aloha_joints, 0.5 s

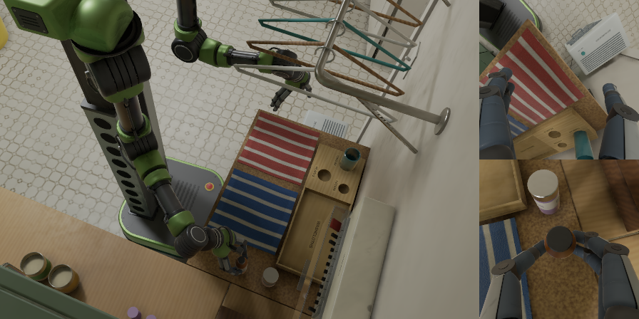R joints 42 -11 99 51 -83 45, 447 -390 945, 55 -15 -82, -26 -97 0, 31, tips 0 -23 145, 12 25 147, -12 25 147. L joints -5 -8 114 -27 -77 -135, 455 234 1011, -1 -2 -100, 76 64 -2, 126, tips 0 75 145, 12 -74 147, -12 -74 147. Torso joints 816. Base. Camera 496 -760 2285, -10 47 -87, 96 29 4
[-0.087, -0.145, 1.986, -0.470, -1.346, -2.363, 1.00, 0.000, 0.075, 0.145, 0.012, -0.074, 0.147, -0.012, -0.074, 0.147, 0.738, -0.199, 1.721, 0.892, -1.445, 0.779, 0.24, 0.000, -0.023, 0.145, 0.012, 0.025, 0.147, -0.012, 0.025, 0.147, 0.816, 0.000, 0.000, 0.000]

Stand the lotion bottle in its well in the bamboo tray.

[-0.087, -0.145, 1.986, -0.470, -1.346, -2.363, 1.00, 0.000, 0.075, 0.145, 0.012, -0.074, 0.147, -0.012, -0.074, 0.147, 0.580, -0.202, 1.835, 0.867, -1.422, 0.947, 0.12, 0.000, -0.013, 0.142, 0.012, 0.016, 0.145, -0.012, 0.016, 0.145, 0.816, 0.000, 0.000, 0.000]
